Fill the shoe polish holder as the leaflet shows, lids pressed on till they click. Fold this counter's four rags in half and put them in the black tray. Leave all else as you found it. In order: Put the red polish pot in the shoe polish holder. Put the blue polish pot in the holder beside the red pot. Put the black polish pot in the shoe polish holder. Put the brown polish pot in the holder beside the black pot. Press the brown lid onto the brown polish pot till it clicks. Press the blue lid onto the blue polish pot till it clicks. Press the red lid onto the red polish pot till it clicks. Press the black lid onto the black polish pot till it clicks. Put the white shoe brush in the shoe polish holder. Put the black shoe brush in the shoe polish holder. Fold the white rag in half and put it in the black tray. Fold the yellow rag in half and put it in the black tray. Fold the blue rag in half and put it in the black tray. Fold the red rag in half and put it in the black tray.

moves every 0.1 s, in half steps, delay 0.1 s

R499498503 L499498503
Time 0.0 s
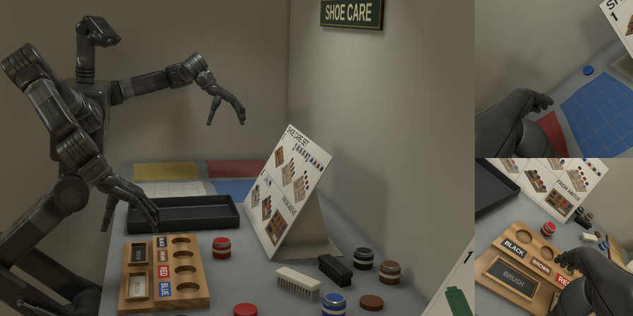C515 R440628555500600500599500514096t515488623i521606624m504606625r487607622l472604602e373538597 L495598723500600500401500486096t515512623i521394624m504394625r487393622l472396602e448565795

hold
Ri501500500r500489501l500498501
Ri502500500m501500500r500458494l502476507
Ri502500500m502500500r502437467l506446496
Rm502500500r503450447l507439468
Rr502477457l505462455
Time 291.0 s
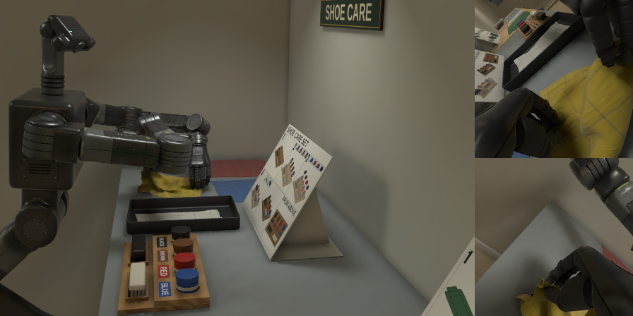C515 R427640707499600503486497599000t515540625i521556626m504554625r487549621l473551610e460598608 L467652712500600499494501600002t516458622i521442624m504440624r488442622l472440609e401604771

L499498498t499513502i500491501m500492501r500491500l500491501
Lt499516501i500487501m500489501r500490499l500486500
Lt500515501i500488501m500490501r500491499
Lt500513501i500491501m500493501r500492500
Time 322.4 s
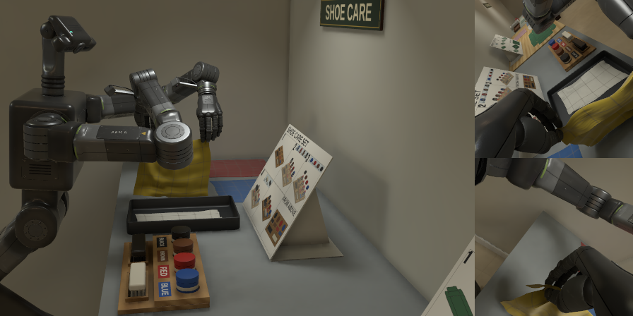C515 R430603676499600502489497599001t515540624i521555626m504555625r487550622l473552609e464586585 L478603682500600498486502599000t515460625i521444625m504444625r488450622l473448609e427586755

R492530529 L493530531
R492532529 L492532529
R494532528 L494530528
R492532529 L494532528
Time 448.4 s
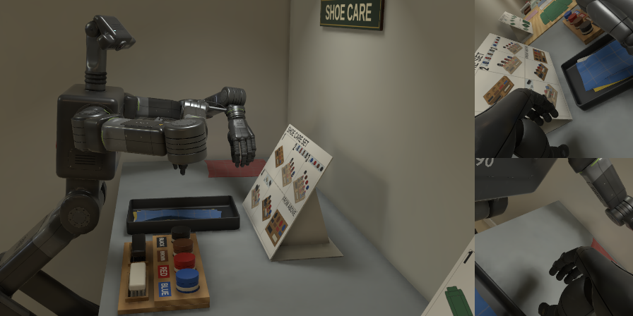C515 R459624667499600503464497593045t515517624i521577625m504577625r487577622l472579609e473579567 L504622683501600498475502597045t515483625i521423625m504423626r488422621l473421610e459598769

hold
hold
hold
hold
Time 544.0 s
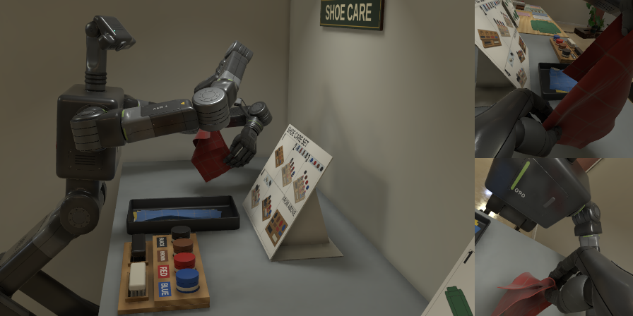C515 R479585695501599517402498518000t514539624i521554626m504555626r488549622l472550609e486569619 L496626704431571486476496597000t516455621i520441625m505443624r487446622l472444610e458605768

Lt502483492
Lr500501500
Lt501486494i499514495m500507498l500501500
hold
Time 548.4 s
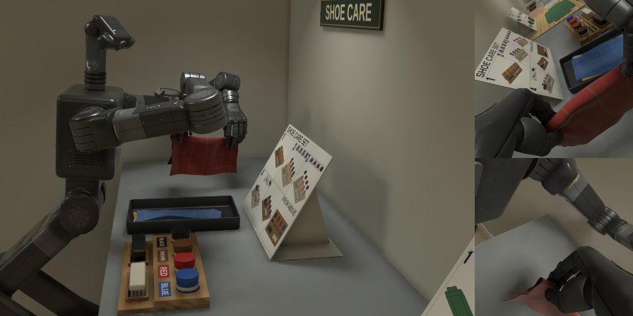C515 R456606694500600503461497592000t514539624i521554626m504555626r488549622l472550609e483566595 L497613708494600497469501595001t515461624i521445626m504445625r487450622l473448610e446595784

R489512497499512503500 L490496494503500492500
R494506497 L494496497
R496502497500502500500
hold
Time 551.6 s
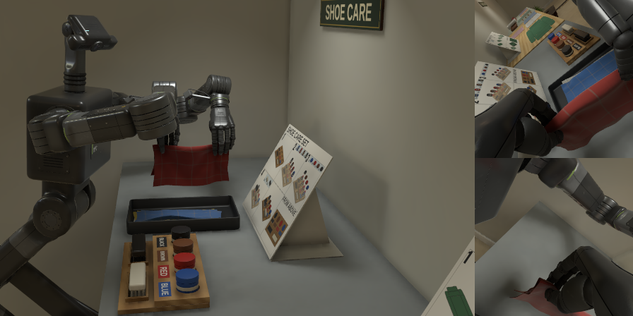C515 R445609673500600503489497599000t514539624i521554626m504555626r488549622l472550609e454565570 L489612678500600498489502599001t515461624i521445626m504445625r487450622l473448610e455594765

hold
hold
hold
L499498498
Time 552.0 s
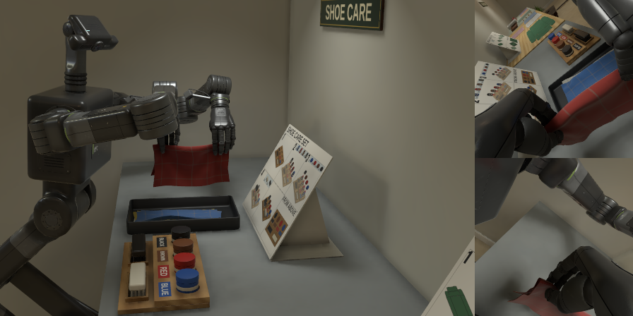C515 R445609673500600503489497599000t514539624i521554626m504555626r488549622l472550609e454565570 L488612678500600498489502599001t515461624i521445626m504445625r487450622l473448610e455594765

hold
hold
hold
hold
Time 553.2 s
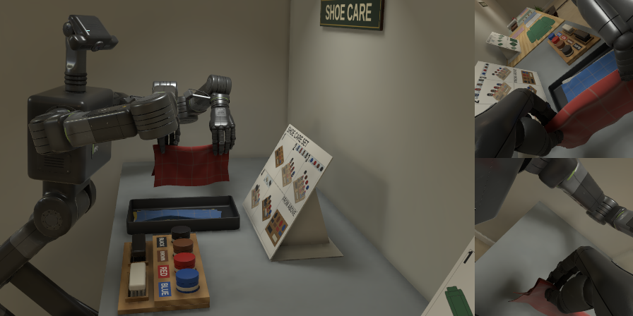C515 R445609673500600503489497599000t514539624i521554626m504555626r488549622l472550609e454565570 L488612678500600498489502599001t515461624i521445626m504445625r487450622l473448610e455594765

R476510476500496500500 L475510477500496500500
R472514472 L471512474500496500500
R471514470500496500500 L468512474500496500500
R470514468 L470512473500496500500
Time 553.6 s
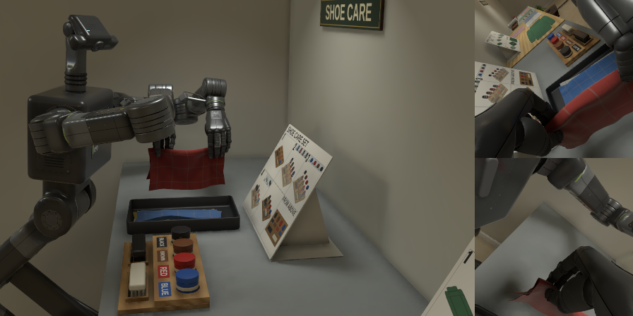C515 R441612669500600503487497599000t514539624i521554626m504555626r488549622l472550609e453566567 L484614674500600498487502599001t515461624i521445626m504445625r487450622l473448610e455596765

R470514468500496500500 L470514473500496500500
R478516466 L477516469
R486518464 L484516465
R493518461 L491516462
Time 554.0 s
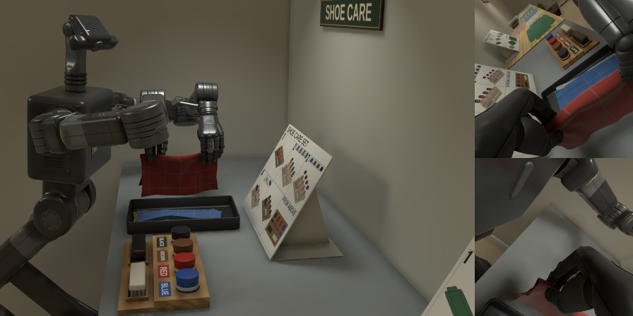C515 R436615663500600503485497599000t514539624i521554626m504555626r488549622l472550609e450568561 L479617669500600498485502599001t515461624i521445626m504445625r487450622l473448610e456597763

R495518460e474516459 L496518462
R495518460e472514458 L496518462
R496518462e471514461 L497516463
R499520462 L498516465
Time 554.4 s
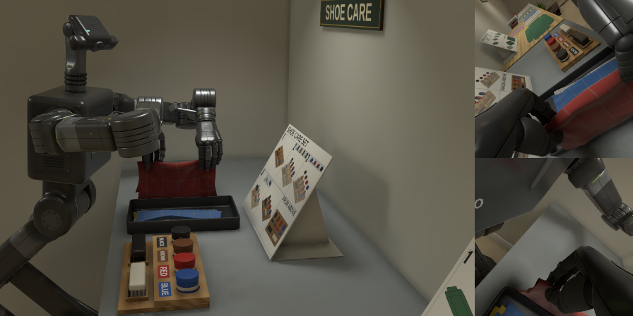C515 R435619655500600503485497599000t514539624i521554626m504555626r488549622l472550609e445572553 L478621662500600498485502599001t515461624i521445626m504445625r487450622l473448610e459599758

R501520463 L500518464
R504522464 L502520465
R504520464 L504520464
R502520465 L504520464
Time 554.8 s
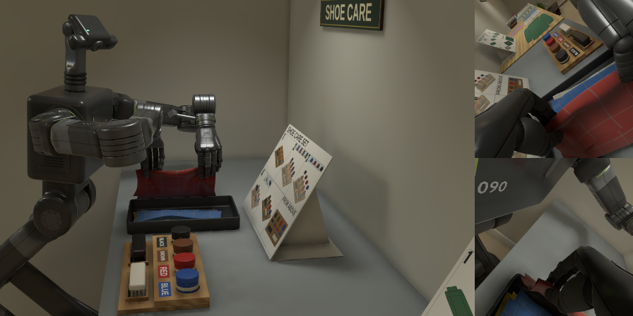C515 R436623648499600503485497599000t514539624i521554626m504555626r488549622l472550609e439576546 L478625655500600498485502599001t515461624i521445626m504445625r487450622l473448610e462601752

R502520465 L502518465
R502522465 L502520465
R503524467 L503522467
R503528471 L503526471
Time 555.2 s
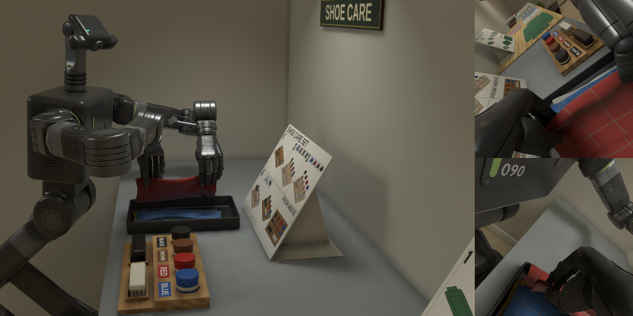C515 R436627641499600503485497599000t514539624i521554626m504555626r488549622l472550609e432580540 L479629648500600498485502599001t515461624i521445626m504445625r487450622l473448610e464603746

R502532474 L502528474
R503534476 L501532477
R503534476 L501530477
R503534476 L501530477
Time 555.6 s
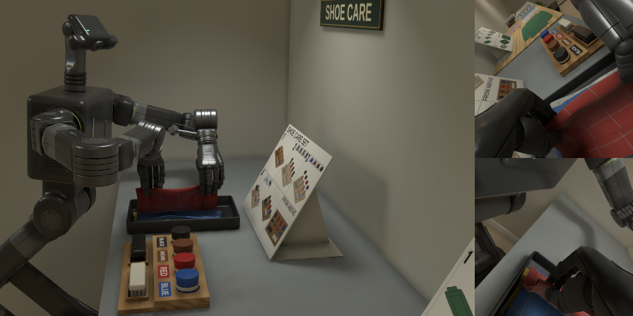C515 R437634635499600503484497599000t514539624i521554626m504555626r488549622l472550609e426584536 L480635642500600498485502599001t515461624i521445626m504445625r487450622l473448610e465606741

R502532474 L502528474
R501530472 L503528471
R502528470e468504483 L504524469
R504522464 L503518467e508504471
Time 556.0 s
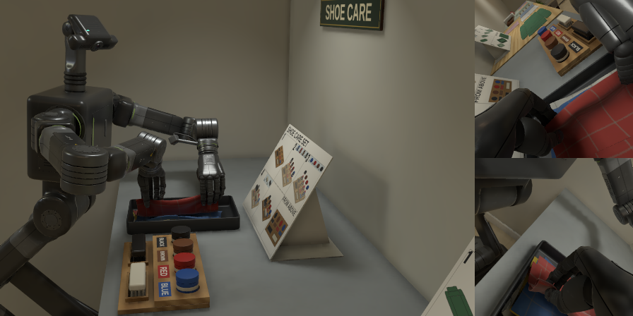C515 R438640630499600503485497599000t514539624i521554626m504555626r488549622l472550609e421587532 L481641637500600498485502599001t515461624i521445626m504445625r487450622l473448610e465609736

R505516461 L501514468
R505510466 L503506476
R501506477 L501504484
hold
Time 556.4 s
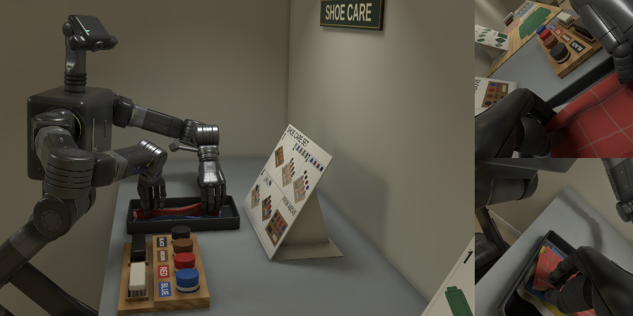C515 R439644623499600503485497599000t514539624i521554626m504555626r488549622l472550609e414587529 L482644630500600498485502599001t515461624i521445626m504445625r487450622l473448610e466610731

R499498498
L499498503
hold
hold
hold
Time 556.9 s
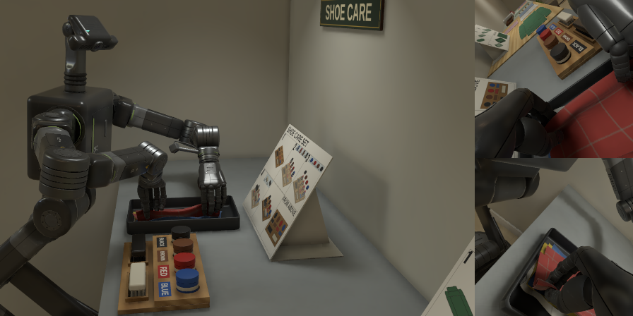C515 R439645621499600503485497599000t514539624i521554626m504555626r488549622l472550609e412587528 L482645629500600498485502599001t515461624i521445626m504445625r487450622l473448610e466610730

R497498504
R498498505 L500498504
hold
hold
hold
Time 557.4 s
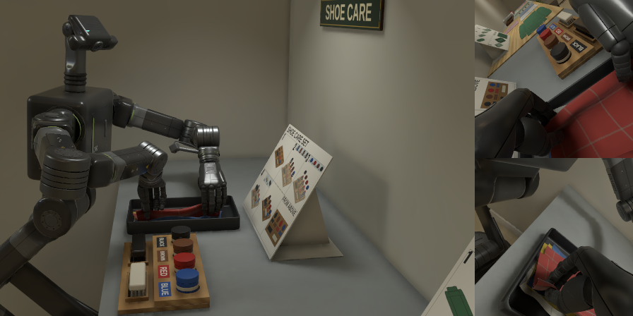C515 R439645621499600503485497599000t514539624i521554626m504555626r488549622l472550609e413587528 L482645630500600498485502599001t515461624i521445626m504445625r487450622l473448610e466610730

R497498504
R497498508t501501500i500500499r500501500l500501500 L497498506t500501500i499500500m500499500r500499500l500499500
R497498511t501500500i500501499r500504500l500504500 L497498511t500502500i500499500m500498500r500496500l500496500
R497498513t501493500i500507500m500506500r500512500l500512500 L497496513t500508500i500493500m500492500r500486501l499488500
R497498513t501497500i500503500m500502500r500507500l500507500 L497496513t500503500i500497500m500497500r500492500l500495500
R497496513t500493500i500507500m500507500r500510500l500510500 L497494513t500507500i500493500m500494500r500490499l500491500
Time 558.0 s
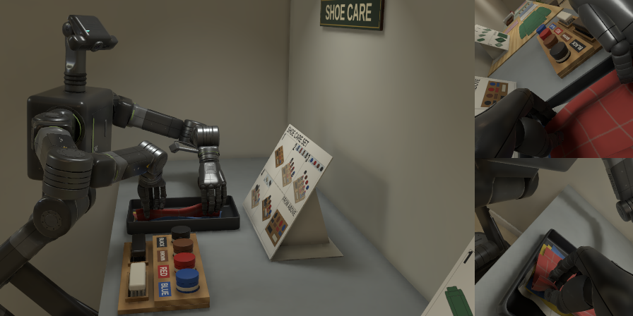C515 R439645623499600503485497599003t515538624i521556625m504556626r487553622l472555609e414588529 L482645631500600498485502599006t515463624i521443626m504442625r487445622l472443610e466611731

R497496511t500498500i500502500m500502500r500503500l500503500 L497496513t500503500i500498500m500498500r500497499l500496500
R497494511t500493500i500507500m500507500r500508500l500508500 L497494511t500508500i500493500m500493500r500492500l500491500
Rt500490500i500510500m500509500r500509500l501509500 L497496508t500508500i500492500m500492500r500492500l500492500
R498496505r500509500l500509500 L498496505l500493500
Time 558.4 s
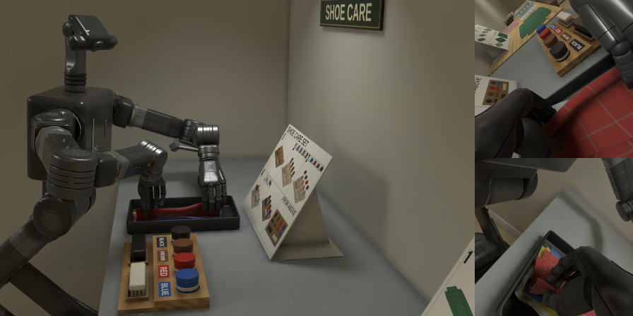C515 R439644625499600503484497599014t515532624i521562625m504562626r487562622l472564609e416588530 L482644633500600498485502599018t515470624i521437626m504437625r487436621l472435610e466610733

Ri500505500l500505500
hold
hold
hold
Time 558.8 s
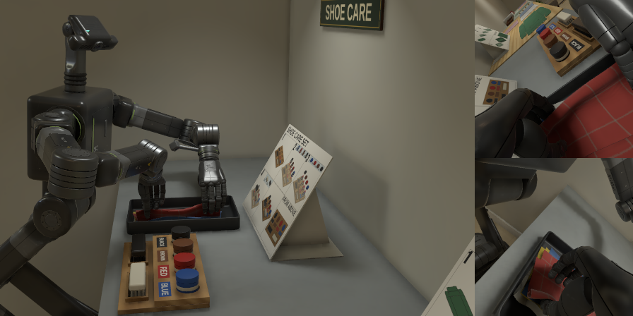C515 R439644625499600503485497599032t515523624i521570625m504570626r487571622l472572609e416588530 L482644633500600498485502599032t515476624i521430626m504430625r487429621l472428610e466610734

R498492501t500498500i500502500m500502500r500502500l500502500 L498492501t500502500i500498500m500498500r500498500l500497500
R497486499 L498486496
R498476496l500502500 L499474494
R499470494t500498500i500502500m500502500r500502500l500502500 L498466492t500503500i500498500m500497500r500498500l500498500
R500462496t500495500i500504500m500505500r500504500l500505500 L499458494t500505500i500496500m500496500r500496500l500496500
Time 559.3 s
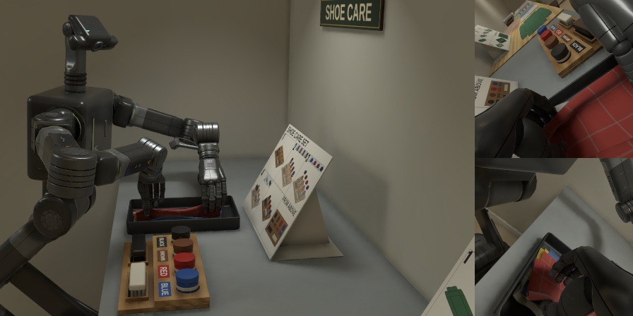C515 R439642625499600503485497599035t515522624i521572625m504572626r487573622l472574609e416587530 L482642633500600498485502599035t515478624i521428626m504428625r487427621l472425610e466609733

R499460498 L498456496t500503500i500498500m500498500r500498500l501498500
R499458503 L500456504t500507500i500493500m500494500r500493500l501494500
R499462507i500502500r500501500 L501458511t500509500i500491500m500491500r500491500l501493500
R500464513t500494500i500507500m500506499r500507500l501506500 L504464521
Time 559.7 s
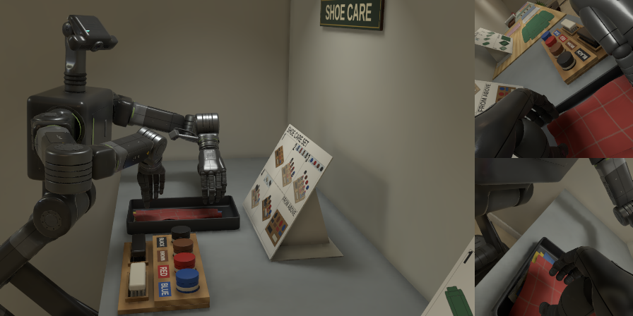C515 R439635624499600503485497599044t515517624i521576625m504576626r487577622l472579609e414584529 L482634632500600498485502599044t515482624i521424626m504424625r487423621l473421610e468605731

R502468521t500492500i500508500m500508499r500508500l501505500e523480510 L506468529m500495500l500495499
R503470528l501505500 L507470535
R504470529m500503500l500503500 L508470537i500499500
R502470530 L509472536
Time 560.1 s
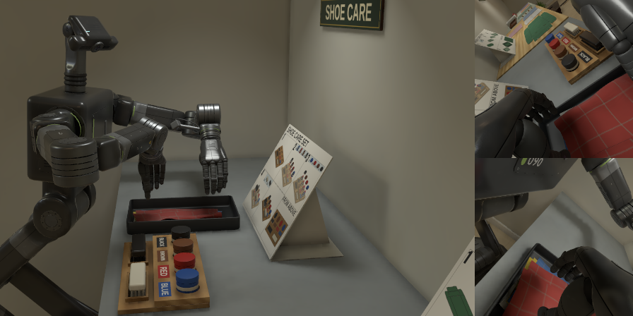C515 R440629627499600503485497599058t514511624i521583625m504584625r487584622l473585609e418581531 L483628636500600498485502599059t514490624i521416626m504416625r487416621l473414609e468603734

R502472530 L509474536e494480528
R502472530 L508474537
R504472529 L507472535
R502474530 L507474535
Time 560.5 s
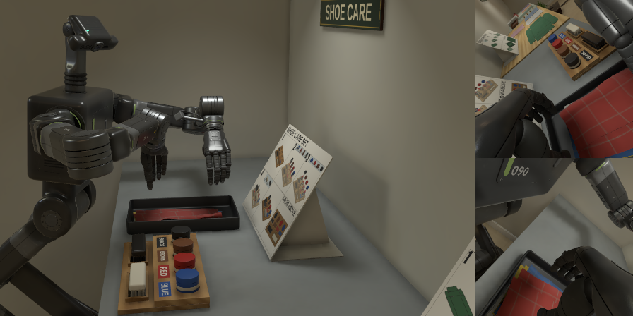C515 R441623632499600503485497599060t514509624i521584625m504584625r487585622l473587609e425578534 L485623643500600498485502599060t515490624i521416626m504416625r487416621l473413609e467599740

R503474528 L508474532
R502478521 L505480527
R501486515 L502486517
R499492507 L500492509
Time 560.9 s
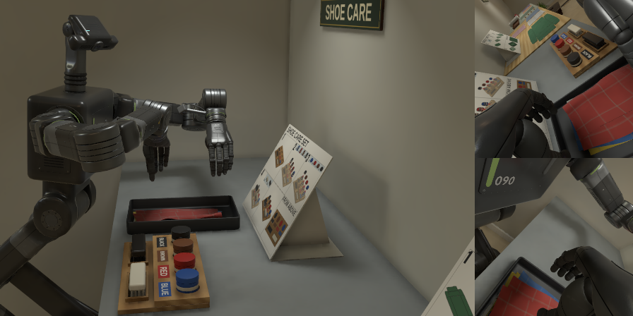C515 R442618638499600502485497599060t514509624i521584625m504584625r487585622l473587610e430575539 L487618649500600498485502599060t515490624i521416626m504416625r487416621l473413609e466597745

hold
R498498501
hold
hold
R499494507t501495500i500505500m500505500r500505500l500504499 L498494510t500505500i500495500m500495500r500494500l500496500
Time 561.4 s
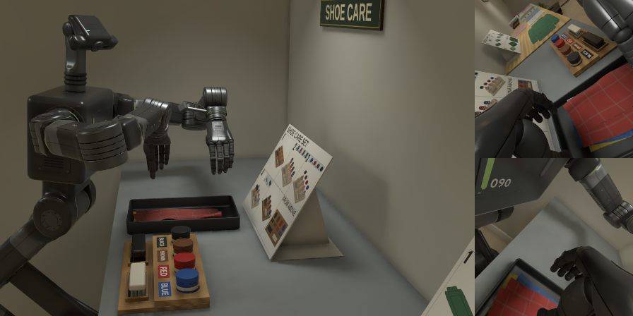C515 R442618638499600503485497599060t514509624i521584625m504584625r487585622l473587609e431575539 L487618650500600498485502599060t515490624i521416626m504416625r487416621l473413609e466597745

R500486518500502500500t501489500i500511500m500511500r500511500l500509497 L499488521500498500500t500511500i500489500m500489500r500489500l500491498
R504476534500506500500t500485500i500515500m500515500r500514499l500512495 L501478542500496500500t500516500i500485500m500485500r500487500l500488496
R507466548500508500500t500483499i500516499m500517500r500516499l500512495 L503470557500496500500t501517499i500484499m500483500r500483500l500488494
R509460556500508500500r500509500l500508496 L505466571500496500500
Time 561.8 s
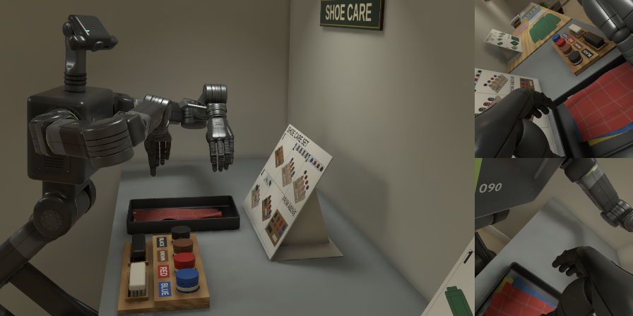C515 R443615642499600503487497599086t515496624i521598626m504597625r487597622l473597606e433573541 L488615655500600498483502599087t514504624i521402626m504403625r487403622l473402606e465596747

R509458561499508498500i500505499r500506500 L505466571500496500500i500495499l499495497
R509458561500508500500r500503500l499503499e538456552 L506466573500494500500
R508456559502510499500 L505464571
R508456559502510499500 L504462572500496500500l500501501
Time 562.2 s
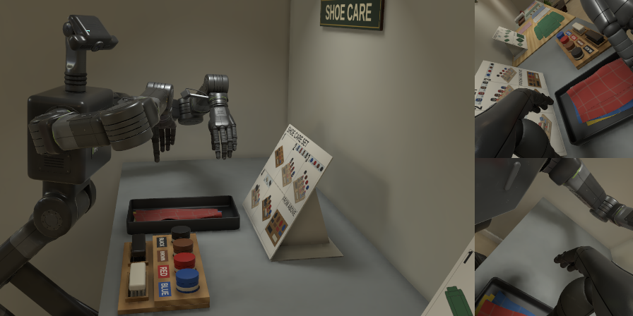C515 R445607654499600502492498600096t515488623i521606624m504606625r487606622l472604602e442566551 L489609669500600498480502598096t515512623i521394624m504394625r487393622l472396602e460594757

R507456557500510500500 L503462571502496499500
R507458557500508500500 L505462571502494499500l501500500
R508458559500508500500 L505464571l500499500
R508458559502508499500e516458557 L505464571500496500500e468482539
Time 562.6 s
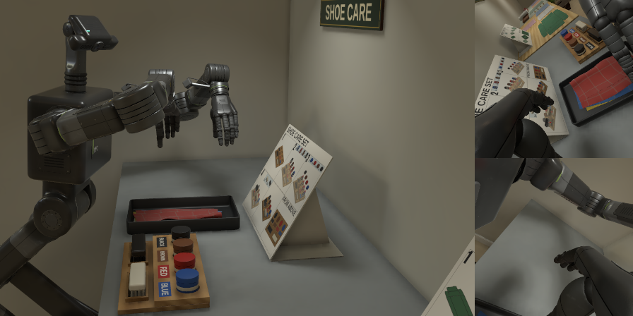C515 R447599665500600502499498600096t515488623i521606624m504606625r487607622l472603603e447558561 L490602683501600498477502597096t515512623i521395624m504394625r487393622l472396603e455591766

R509456556502510499500 L505464571500496500500e469480536
R508458554502510499500 L504464570500494500500
R506462551500508500500 L503468562501494502500
R505470540500506500500 L502474548
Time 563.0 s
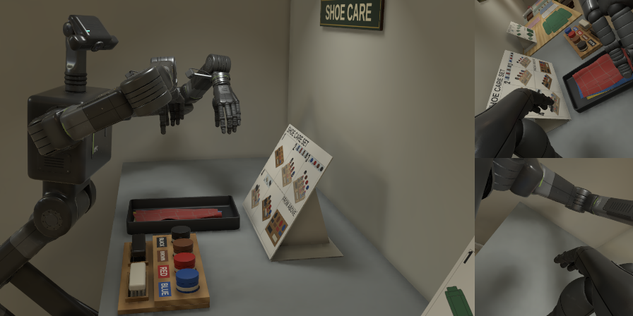C515 R449591677500600503505497600096t515488623i521606624m504606625r487607622l472603603e450550572 L492596697501600498474502596096t515512623i521395624m504394625r487393622l472395602e449588773

R503478523 L502482530
R500488509 L500490513
hold
hold
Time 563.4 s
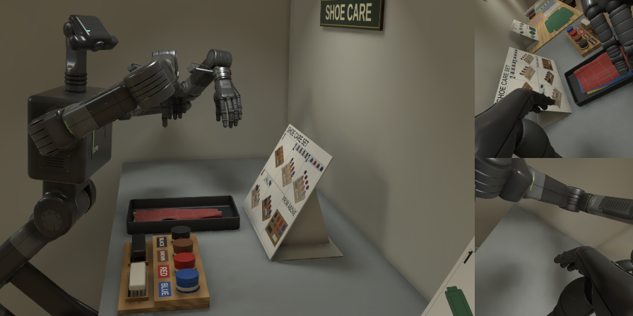C515 R450588682500600502507498600096t515488623i521606624m504606625r487607622l472603603e451547578 L492593703500600498473502596096t515512623i521395624m504394625r487393622l472395602e446586776

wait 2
L498498496
R498498496 L497498495
hold
R497498495
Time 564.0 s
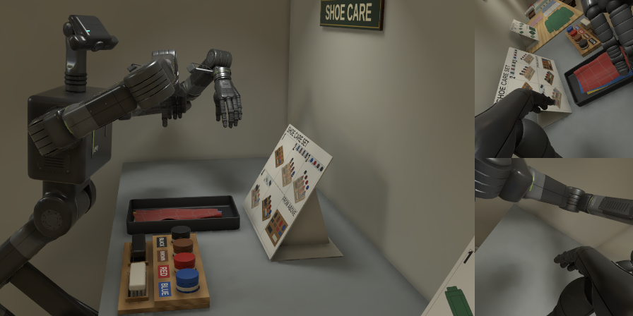C515 R450588682500600503507497600096t515488623i521606624m504606625r487607622l472603603e451547578 L492593702500600498473502596096t515512623i521395624m504394625r487393622l472395602e446586776

hold
hold
hold
hold
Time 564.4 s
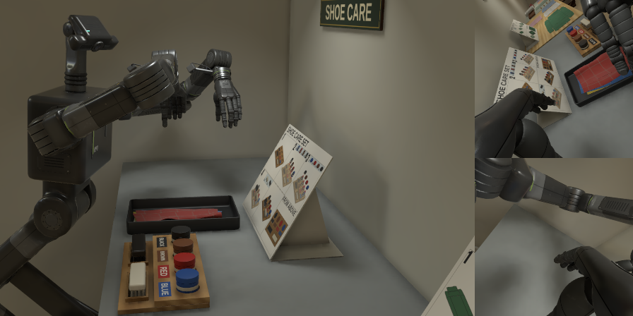C515 R450588681500600503507497600096t515488623i521606624m504606625r487607622l472603603e451547578 L492593702500600498473502596096t515512623i521395624m504394625r487393622l472395602e446586776

hold
hold
hold
hold
